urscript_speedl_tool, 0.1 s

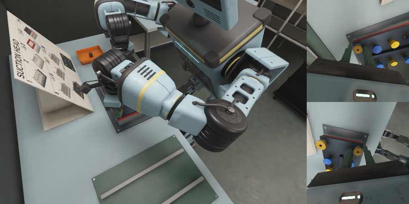R -107 501 557, 0 100 1, 58 0 82, 32. L -97 501 342, 0 100 -1, 3 1 100, 32. Base. Camera 589, 5 79 61, 100 -6 0

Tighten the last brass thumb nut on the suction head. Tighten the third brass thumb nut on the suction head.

speedl(in_tool([0.000, -0.003, -0.007, -0.04, -0.05, -2.07]), a=5) # right
rq_move(180) # right
speedl(in_tool([0.005, 0.002, 0.004, -0.01, -0.09, -2.07]), a=5) # left
rq_move(180) # left
set_base([0.000, 0.000, 0.00])
